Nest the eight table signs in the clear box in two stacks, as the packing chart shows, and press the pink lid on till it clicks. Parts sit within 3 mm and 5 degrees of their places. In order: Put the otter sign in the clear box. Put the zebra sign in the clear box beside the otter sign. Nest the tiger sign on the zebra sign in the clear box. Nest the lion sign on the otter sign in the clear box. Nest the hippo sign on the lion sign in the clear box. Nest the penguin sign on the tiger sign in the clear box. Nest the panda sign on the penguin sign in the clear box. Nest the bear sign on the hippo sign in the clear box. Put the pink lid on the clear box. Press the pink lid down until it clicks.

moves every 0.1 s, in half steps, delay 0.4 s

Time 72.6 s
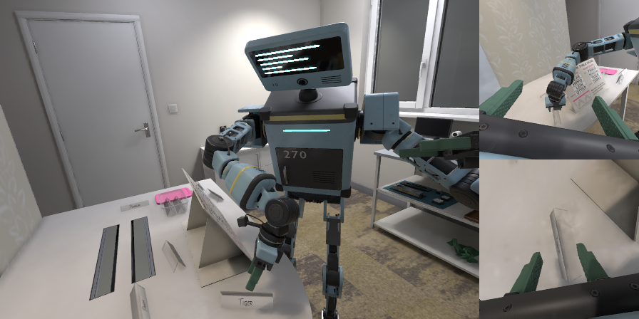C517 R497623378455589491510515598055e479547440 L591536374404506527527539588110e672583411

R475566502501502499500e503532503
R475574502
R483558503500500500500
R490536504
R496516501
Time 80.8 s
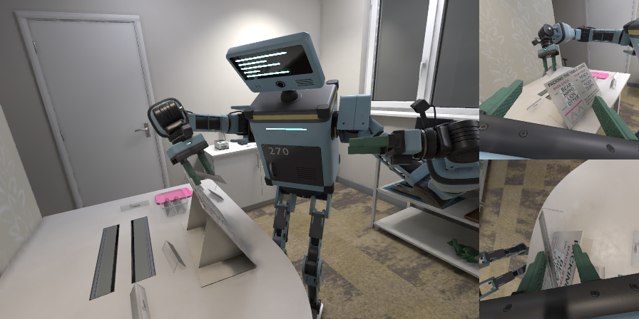C517 R468560413541589479431515429042e432525496 L563536391408506538537539584110e649583418

B479463469
B479463469
B479463470
B479463470
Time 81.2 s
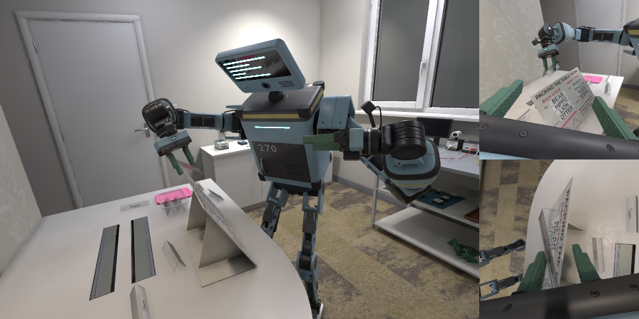C517 R450560438539589476425515435042e421525523 L542536407411506546544539581110e631583426

B480464471
B481465471
B481467473
B482469475
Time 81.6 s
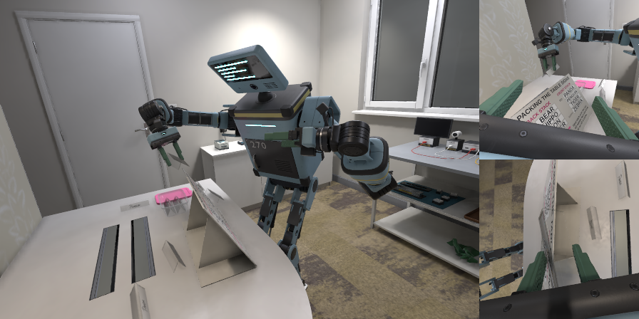C517 R432560465536589472420515442042e413525553 L522536426416506554552539576110e612583436

B484471476
B485474478
B487476481
B489479483
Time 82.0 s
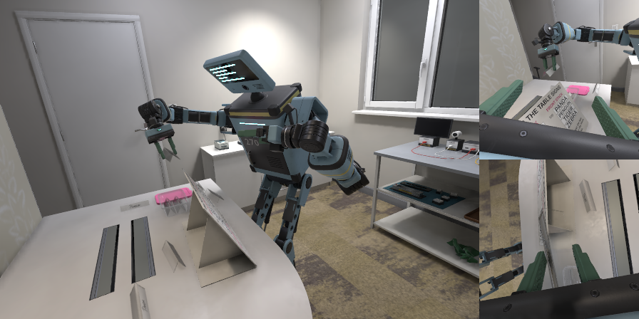C517 R419560492534589469415515450042e407525582 L505536445421507561558539571110e595583448

B490482485
B492486488
B494489491
B496493494
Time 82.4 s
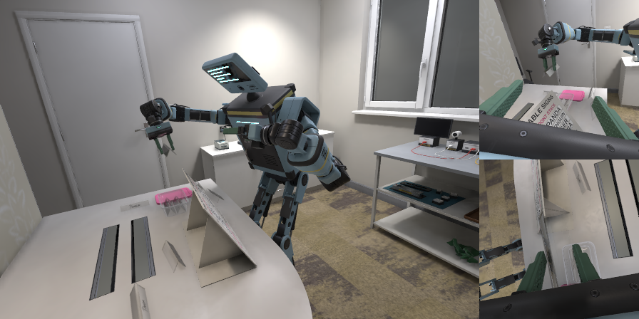C517 R411560513532589467412515455042e404525604 L493536460425506566563539567110e583583458

B498496497
hold
hold
hold
